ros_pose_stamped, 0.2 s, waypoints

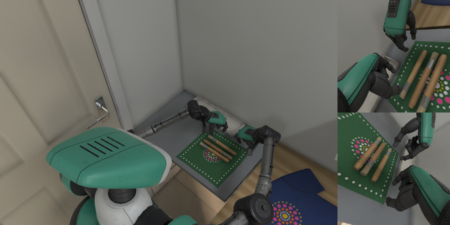R 668 -36 38, 17 3 -98, 6 100 4, 21, tips 15 22 125, 15 72 125, 6 44 74, -10 40 66, -21 39 59. L 634 91 65, 7 4 -100, -84 54 -4, 22, tips 15 -21 125, 15 -72 126, 7 -43 74, -10 -40 66, -21 -39 59. Base. Camera -55 -398 1090, 44 54 -72, 70 -71 -10
right_pose: {position: {x: 0.6685, y: -0.0357, z: 0.0379}, orientation: {x: 0.033, y: 0.996, z: 0.017, w: 0.087}}
right_gripper: {position: 0.0213}
right_thumb: {thumb_x: 0.0146, thumb_y: 0.0215, thumb_z: 0.1246}
right_index: {index_x: 0.0152, index_y: 0.0720, index_z: 0.1250}
right_middle: {middle_x: 0.0063, middle_y: 0.0436, middle_z: 0.0744}
right_ring: {ring_x: -0.0098, ring_y: 0.0399, ring_z: 0.0661}
right_little: {little_x: -0.0215, little_y: 0.0391, little_z: 0.0594}
left_pose: {position: {x: 0.6342, y: 0.0912, z: 0.0647}, orientation: {x: -0.477, y: 0.878, z: -0.002, w: 0.040}}
left_gripper: {position: 0.0215}
left_thumb: {thumb_x: 0.0150, thumb_y: -0.0210, thumb_z: 0.1245}
left_index: {index_x: 0.0148, index_y: -0.0721, index_z: 0.1258}
left_middle: {middle_x: 0.0066, middle_y: -0.0430, middle_z: 0.0739}
left_ring: {ring_x: -0.0099, ring_y: -0.0403, ring_z: 0.0655}
left_little: {little_x: -0.0211, little_y: -0.0390, little_z: 0.0595}
base: {forward: 0.0000, left: 0.0000, turn_left: 0.000}

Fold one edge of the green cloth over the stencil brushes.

right_pose: {position: {x: 0.6688, y: -0.0358, z: 0.0381}, orientation: {x: 0.033, y: 0.996, z: 0.017, w: 0.087}}
right_gripper: {position: 0.0214}
right_thumb: {thumb_x: 0.0147, thumb_y: 0.0214, thumb_z: 0.1246}
right_index: {index_x: 0.0151, index_y: 0.0722, index_z: 0.1250}
right_middle: {middle_x: 0.0062, middle_y: 0.0436, middle_z: 0.0745}
right_ring: {ring_x: -0.0099, ring_y: 0.0401, ring_z: 0.0666}
right_little: {little_x: -0.0213, little_y: 0.0391, little_z: 0.0594}
left_pose: {position: {x: 0.6380, y: 0.1015, z: 0.0645}, orientation: {x: -0.403, y: 0.914, z: -0.005, w: 0.048}}
left_gripper: {position: 0.0218}
left_thumb: {thumb_x: 0.0151, thumb_y: -0.0210, thumb_z: 0.1245}
left_index: {index_x: 0.0146, index_y: -0.0720, index_z: 0.1258}
left_middle: {middle_x: 0.0066, middle_y: -0.0432, middle_z: 0.0741}
left_little: {little_x: -0.0214, little_y: -0.0396, little_z: 0.0588}
base: {forward: -0.0001, left: -0.0001, turn_left: 0.000}
